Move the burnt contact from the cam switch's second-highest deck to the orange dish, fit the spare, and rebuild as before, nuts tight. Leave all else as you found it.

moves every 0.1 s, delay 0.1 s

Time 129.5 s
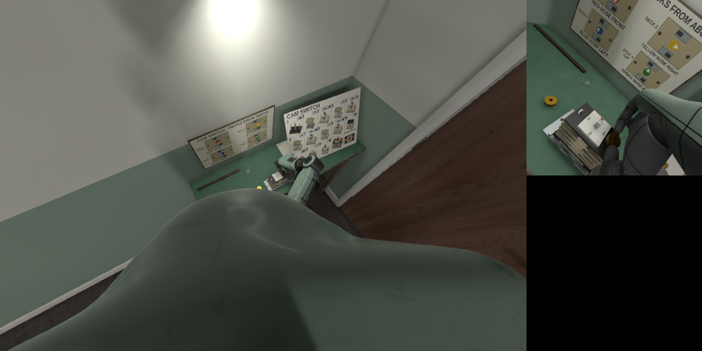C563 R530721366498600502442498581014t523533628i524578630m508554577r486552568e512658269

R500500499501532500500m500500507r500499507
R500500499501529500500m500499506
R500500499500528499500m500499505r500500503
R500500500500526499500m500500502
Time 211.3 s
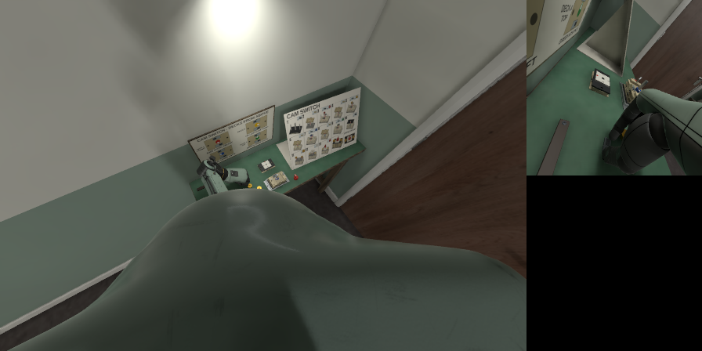C563 R471734359509600501598491515004t519539649i521573650m508552589r487548580e479654279

hold
Rt500505500i500496500
Rt500505500i501495500
Rt500505500i500499500
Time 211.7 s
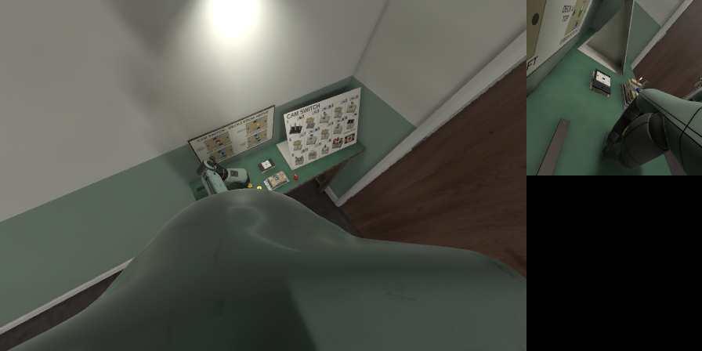C563 R471734359509600501598491516000t519545649i521570650m508552589r487548580e479654278

Rt500501499i500498499
Rt500503498i500496498m500500498r500500498
Rm500500496r500500496
hold
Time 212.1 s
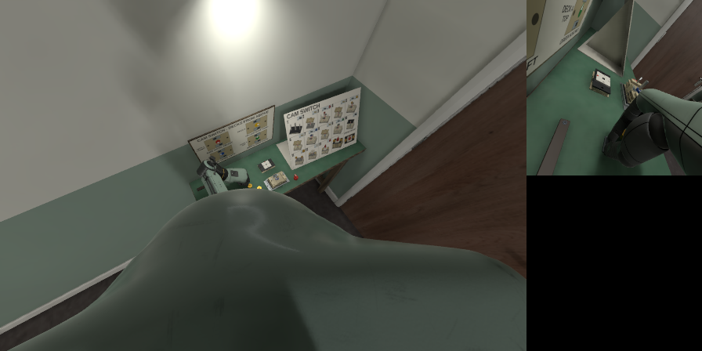C563 R471734359509600501598491516000t519546649i522569650m508552589r487548579e479654278

Rm500500497r500500497
Rm500500497r500501498
hold
R500499500
hold
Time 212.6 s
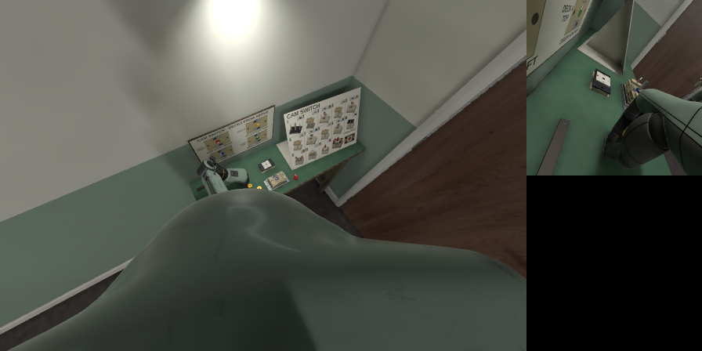C563 R471734359509600501598491516000t519545649i522568650m508553583r487549574e479654278

R500499500
R500498500
R501493500
R503488499
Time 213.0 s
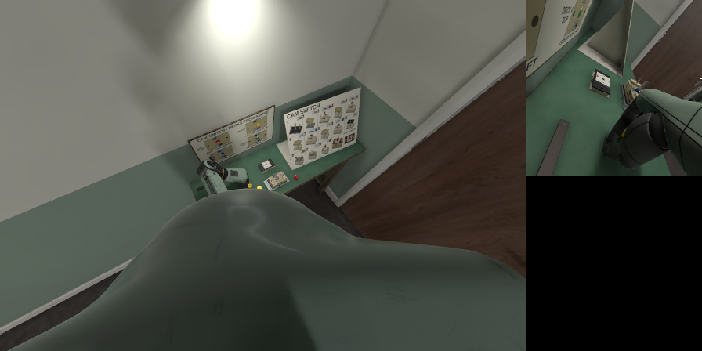C563 R471733359509600501598491516000t519545649i522568650m508553583r487549574e479654278

R510484499500499500500
R518481499500497500500
R527479497500497500500
R534478496500497500500
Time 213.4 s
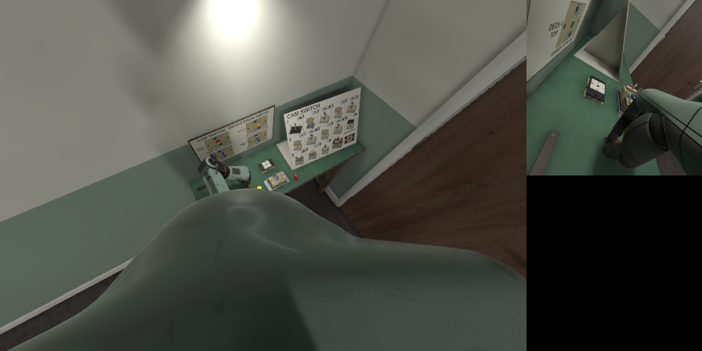C563 R476726359508600502598492518000t519545649i522568650m508553583r487549574e483656274

R538478497500496499500
R540479497500496499500
R540481497500496499500
R541483496500496499500
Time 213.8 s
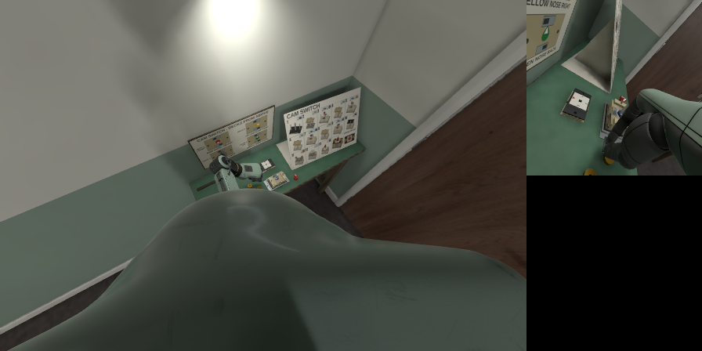C563 R492716357508600502597492524000t519545649i522568650m508553583r487549574e491659265

R543485496500497499500
R542487497501497499500
R540492497501497499500
R536498496500497499500
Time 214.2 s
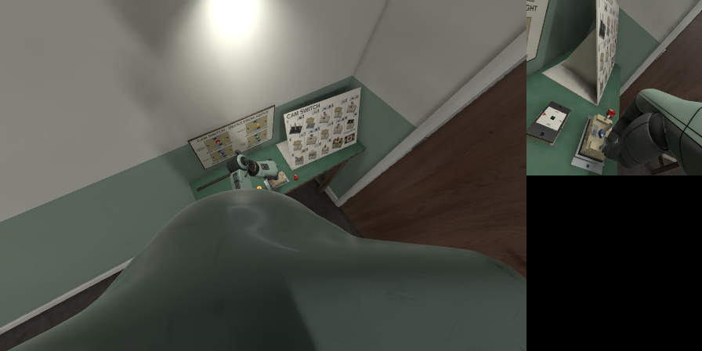C563 R511709356508600502595492529000t519545649i522568650m508553583r487549574e496661257

R527505497500497499500
R519510498
R511512499501499499500
R505511500
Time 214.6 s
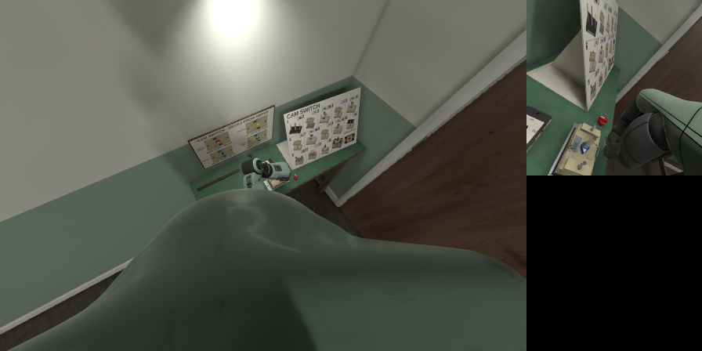C563 R523711354508600502594492533000t519545649i522568650m508553583r487549574e498661253

R502507500500499500500
hold
hold
R498507503500501501500
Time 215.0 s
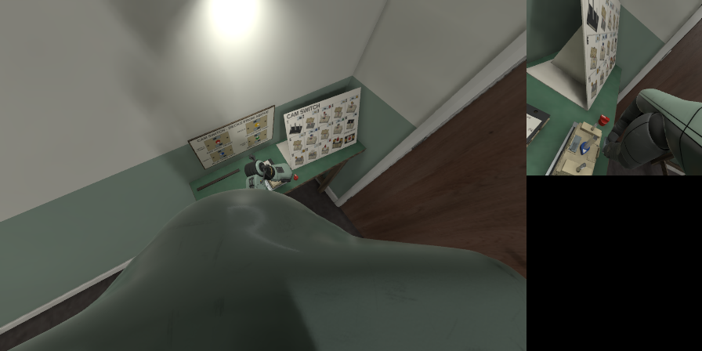C563 R525714354508600503593492534000t519545649i522568650m508553583r487549574e498661252

R496514506499501503500
R496516505
R498515503500500502500
R499511500500500501500
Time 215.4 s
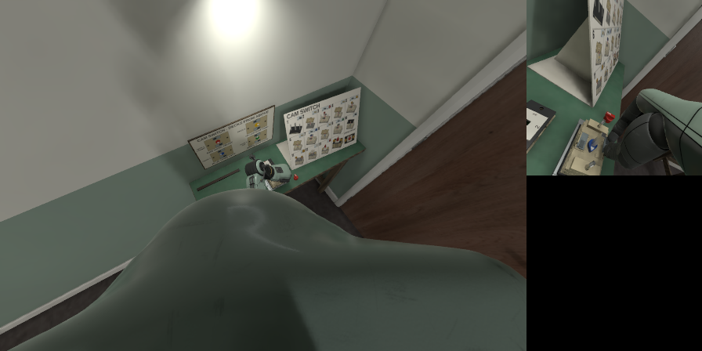C563 R524719356505600502594494534000t519545649i522568650m508553583r487549574e498661254

R500506498
R501503499
R501502499
R500502499
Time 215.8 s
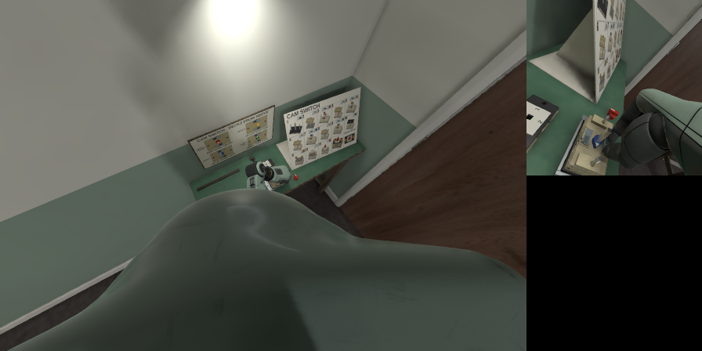C563 R524722356504600502594495534000t519545649i522568650m508553583r487549574e498661255

R500502499
R501501500
hold
R502500501
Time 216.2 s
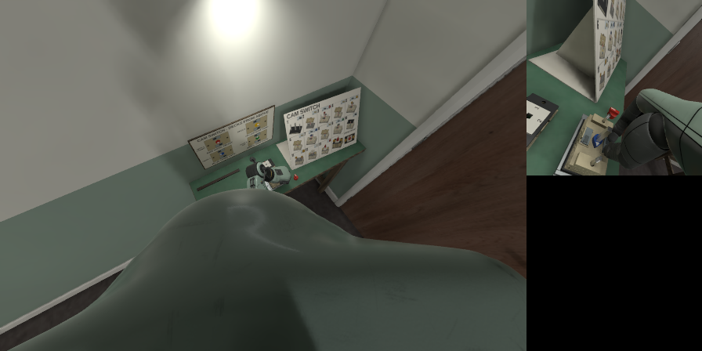C563 R524723356504600502594495534000t519545649i522568650m508553583r487549574e498661254

hold
R500501501500500499500
R499501500501500497500
R498501500501500497500
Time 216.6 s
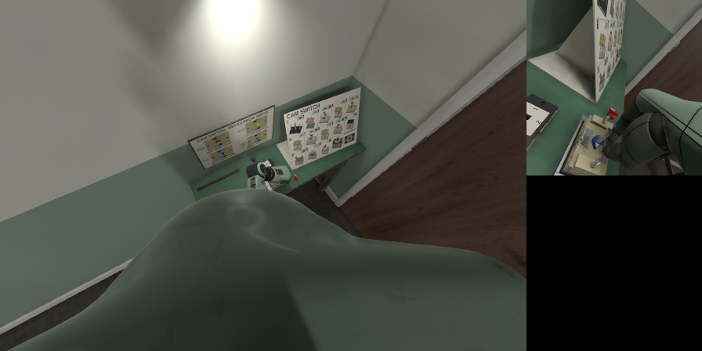C563 R524723356505600502594495534000t519545649i522568650m508553583r487549574e498661255

R498501499501500498500
hold
R500501500
hold
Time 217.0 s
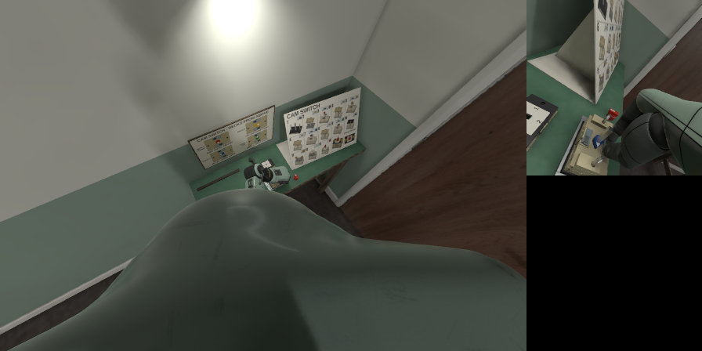C563 R524723356508600503594491533000t519546649i522568650m508553583r487549574e498661254

hold
Rt501503499i501497499
Rt501500500i500499500m500500503r500499502
Rt500496500i499503500m500499504r500499504
R500500500t500495500i499504500m500499505r500499505
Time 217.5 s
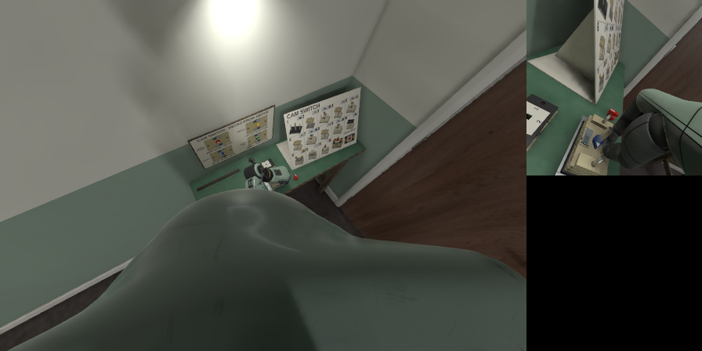C563 R524724356508600503594491533000t519545649i522568650m508552585r487549576e498661254

R500495500t500495500m500500503
R500489499t500495500m500501502
R501482497t500498500
R502479496
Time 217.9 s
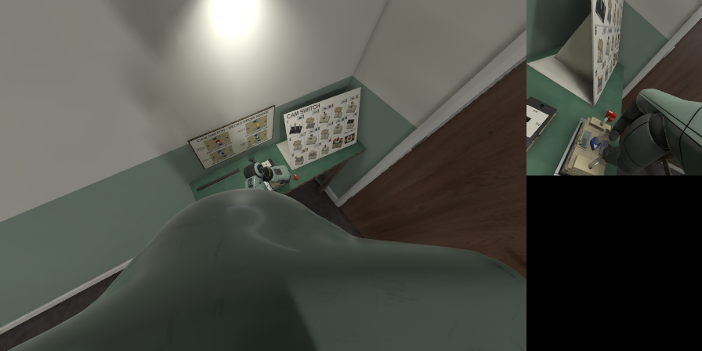C563 R524720355508600503594491534003t519540648i521572650m508552589r487548580e498661254

R502482496t500501500
R501488496
R501494498
hold
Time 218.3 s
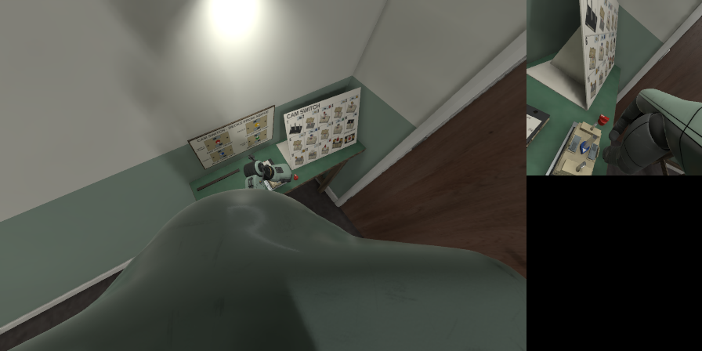C563 R525713354508600503594491533003t519540648i521572650m508553589r487548580e498661252

R500500500
hold
R499500500500499500500t500497500i500502500
R499496501500495500500t500494500i499506500
R499493504500490500500t500491500i499509500
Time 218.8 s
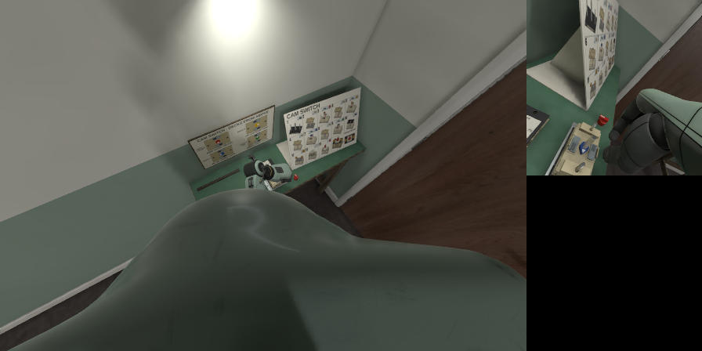C563 R525713354508600503594491534004t519540648i521573650m508553589r487548580e498661252

R496492509499483501500t500489500i498511500
R493493515499476501500t500489500i499511500
R491497520500472501500t500489500i499511500
R490501522500471501500t500489500i500511500
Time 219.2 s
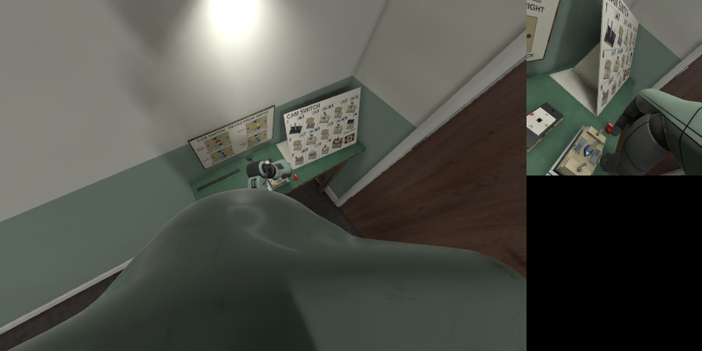C563 R523710358506600504582493557022t519528648i520585650m508553589r487548580e498661249

R490504523499471501500t500489500i500511500
R490506523499470502500t500489500i500510500
R490507522500470502500t500493500
R490508521500471501500
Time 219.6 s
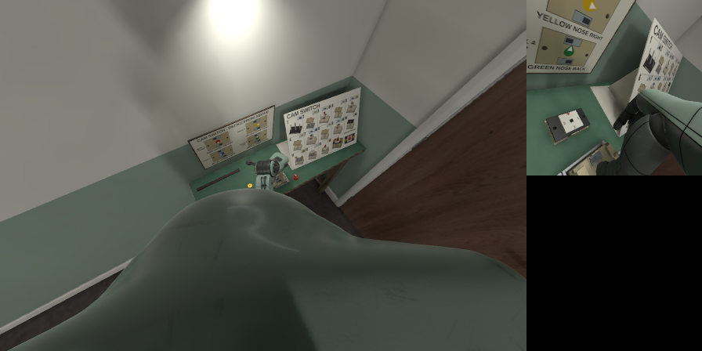C563 R518712368503600503548496587043t519514648i519599650m508553589r487548580e499661252

R490509520500473501500
R491509520499473501500
R491509520499472501500
R491510520499472501500
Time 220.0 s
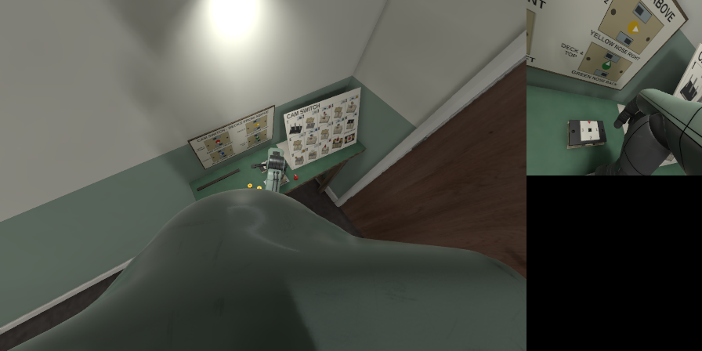C563 R514715377501600502507497600047t519511648i519602650m508553589r487548580e501660261

R491511520499472500500
R492512519499473500500
R493511514499478501500
R495508509499485501500
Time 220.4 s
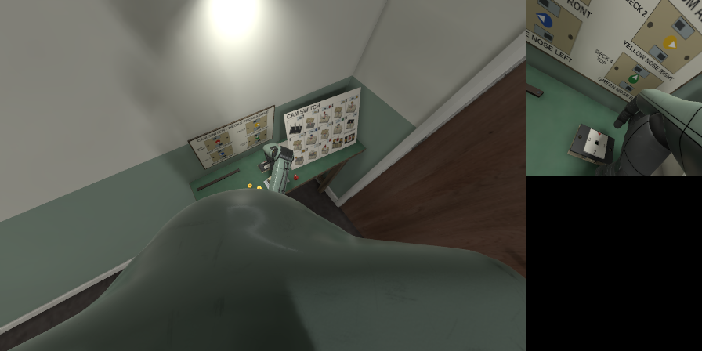C563 R510720386501600501465500594047t519511648i519602650m508553589r487548580e505657275

R498504504500491500500
R499501501
hold
hold
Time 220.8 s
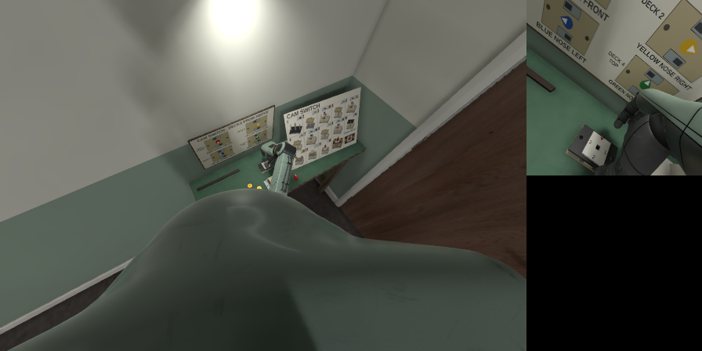C563 R508723388500600500450500587047t519511648i519602650m508553589r487548580e507654281

R500502500
R498509498
R495515497
R496518497
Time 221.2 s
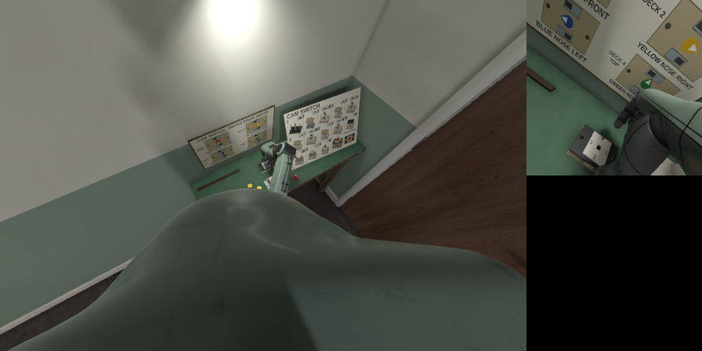C563 R508724388500600500451500587047t519511648i519602650m508553589r487548580e507654281

R498518499
R499516500
R499513500
R500507499
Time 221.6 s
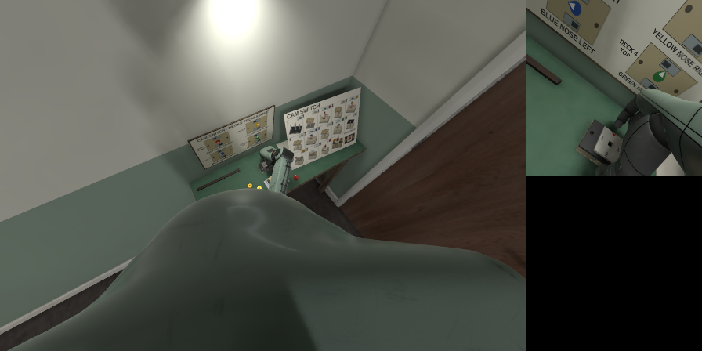C563 R507732387500600500451500587047t519511648i519602650m508553589r487548580e507654282

hold
hold
hold
Rt500504500i500499500
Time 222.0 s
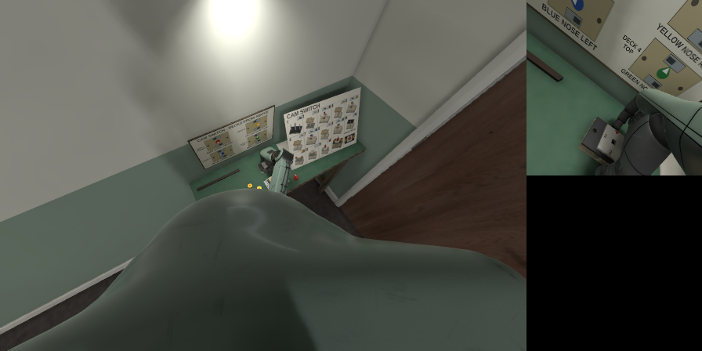C563 R507734387500600500451500587047t519511648i519602650m508553589r487548580e507654283

Rt500507500i500495500
hold
Rt500505500i500495500
Rt500504500i500495500
Ri500495500
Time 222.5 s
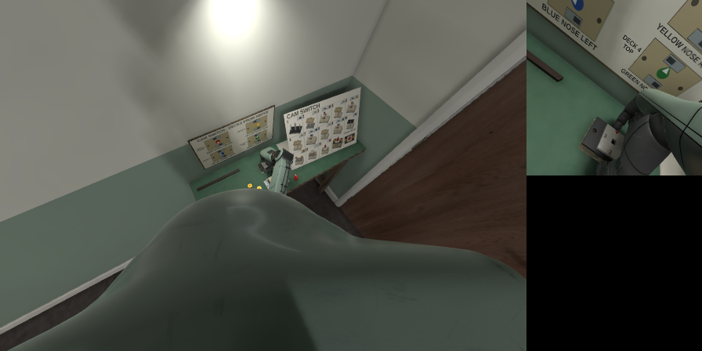C563 R507734387500600500451500587038t519517648i519597650m508553589r487548580e507654282

Rt500499500i500499500
Rt501504500i501495500r500500499
Rt501509499i501491499m500500496r500500497
Rt501513498i501487498r500500496
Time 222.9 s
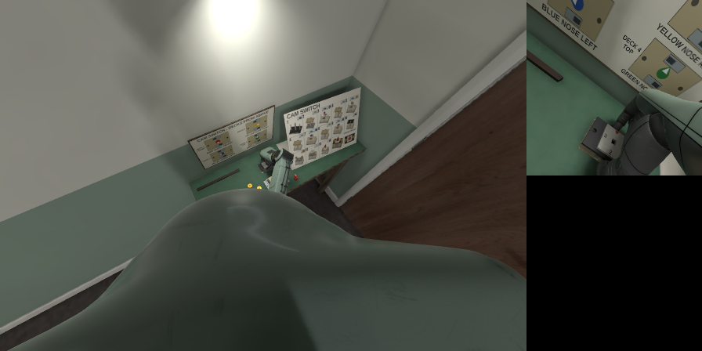C563 R507734387500600500451500587037t519518649i519594650m508553589r487548580e507654282

Rm500500496r500500496
R500495500t501514498i502487498m500500496r500500496
R500489500500499500500m500500496r500500497
R501484498500496500500m500500496r500501497
